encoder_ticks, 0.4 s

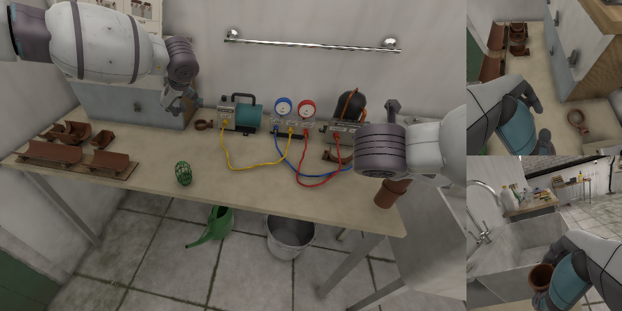R joints 139 43 -129 122 -127 104 19, 711 -308 190, 69 -18 -70, -24 -97 1, 49, tips 21 22 153, 30 91 154, 5 91 154. L joints 139 49 -124 97 -107 72 -14, 842 355 174, 52 -26 -82, 17 -90 40, 19, tips 24 -31 133, 25 -86 135, 9 -54 93. Torso joints 416. Base. Head 16 43. Camera 222 21 593, 70 20 -69, 27 -96 0
3631,2532,579,3435,600,3235,2265,49,21,22,153,30,91,154,5,91,154,3633,2610,632,3155,831,2869,1891,19,24,-31,133,25,-86,135,9,-54,93,416,0,0,2048,2225,2541

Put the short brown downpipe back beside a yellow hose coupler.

3630,2425,637,3340,678,3239,2243,34,22,39,151,30,80,152,6,85,153,3632,2610,632,3155,830,2868,1892,20,23,-30,133,25,-87,135,9,-55,92,417,0,0,2048,2225,2541
